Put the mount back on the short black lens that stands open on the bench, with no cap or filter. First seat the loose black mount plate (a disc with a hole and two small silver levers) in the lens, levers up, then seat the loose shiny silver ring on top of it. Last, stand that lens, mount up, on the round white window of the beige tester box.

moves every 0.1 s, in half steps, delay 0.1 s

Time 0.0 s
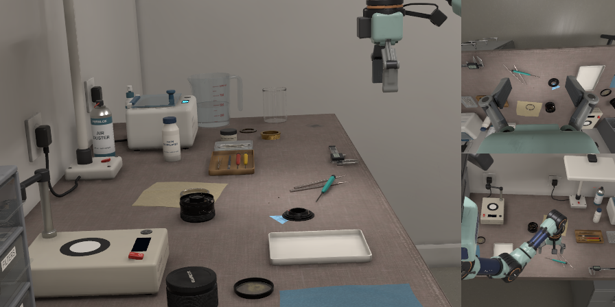C514 R567553565500600500499500400096e616517511

hold
B503500500
B512500500
B523500500
B535500500
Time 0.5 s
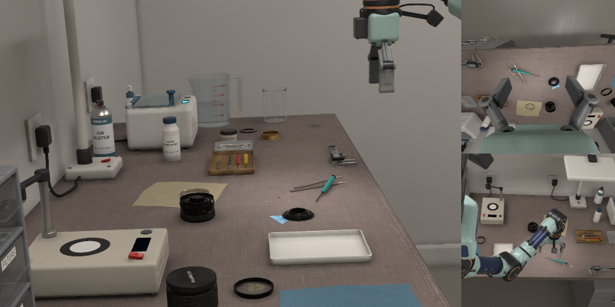C514 R564553565500600500499500400096e614517511

B545500501
B554500501
B561500501
B565500500
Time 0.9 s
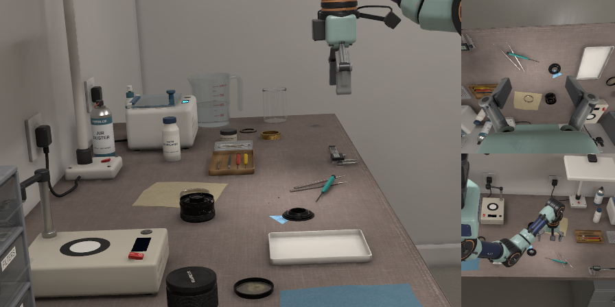C514 R544553565500600500499500400096e596517511

B567500501
B567500501
B566500501
B562500500
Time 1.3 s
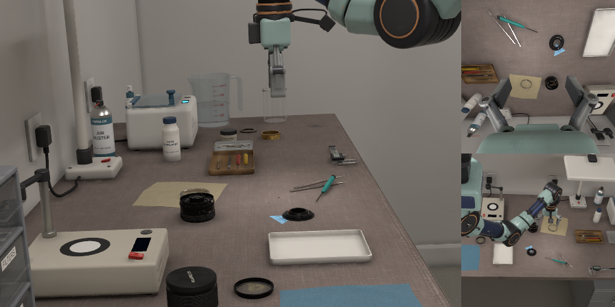C514 R515553565500600500499500400096e568517511

B555500500
B545500500
B537500501
B526500501
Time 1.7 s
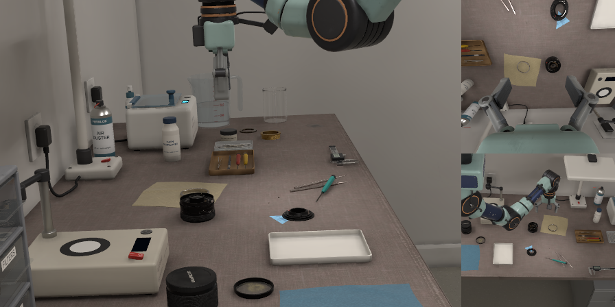C514 R492553565500600500499500400096e544517511

B515500500
hold
hold
hold
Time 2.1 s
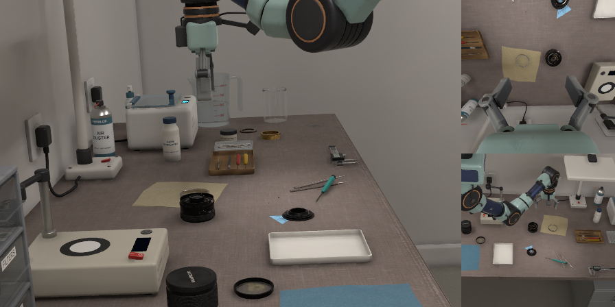C514 R487553565500600500499500400096e536517511

hold
hold
R512510495504486496464
R523518490509474492500
R529522484510468491500
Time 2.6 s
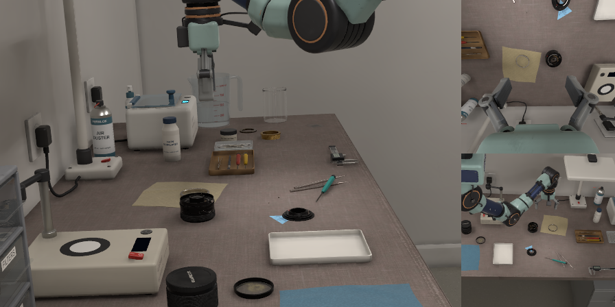C514 R488553565501600501503501400096e537517511

R529522487510468491500
R529524487509468489500
R528522486509468489500
R528522486509468489500
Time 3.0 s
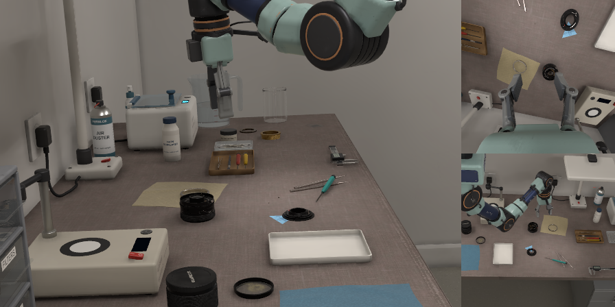C514 R494558562507599509526507404060e541523504

R528522486510470491500
R529522487510468491500
R529522487510468491500
R527522489510468491500
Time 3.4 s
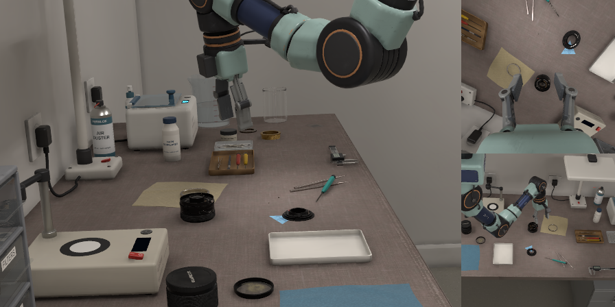C514 R500563559511598519549511414060e546528497

R528522486510470491500
R526522487512468489500
R526522487511468488500
R528524486509468489500
